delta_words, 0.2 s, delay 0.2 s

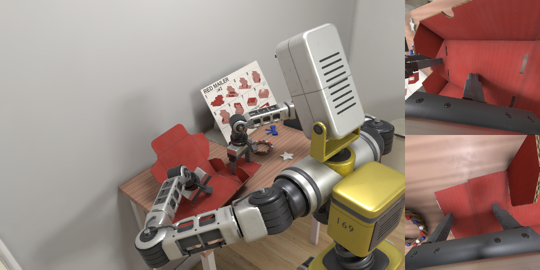R 60 828 1046, 0 100 0, -65 0 -76, 88. L -78 817 900, 40 79 45, -65 60 -47, 0. Base. Camera 843, -7 53 85, 99 12 0

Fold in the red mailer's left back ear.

R left 1 down 17 away 1 tipaway 0 L left 69 up 18 near 67 tipnear 9 ccw 11 tipleft 8 open 1 B500500500
